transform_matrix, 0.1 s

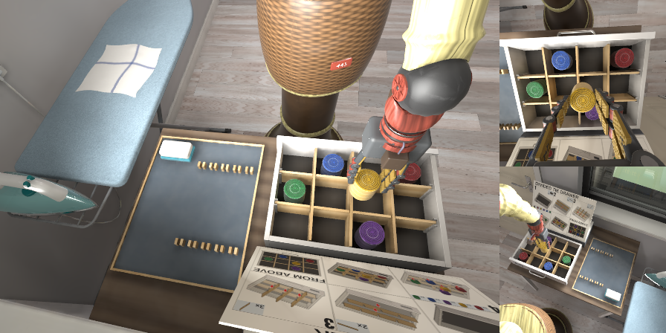R 560 -82 166, -1 -1 -100, 39 92 -1, 54. Camera 773 -332 728, -49 1 -87, 22 97 -11
matrix: -0.921 0.389 -0.005 0.560 0.389 0.921 -0.013 -0.082 0.000 -0.014 -1.000 0.166; gripper: 0.054

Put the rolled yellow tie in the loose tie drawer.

matrix: -0.921 0.389 -0.001 0.570 0.389 0.921 -0.002 -0.053 0.000 -0.002 -1.000 0.160; gripper: 0.049
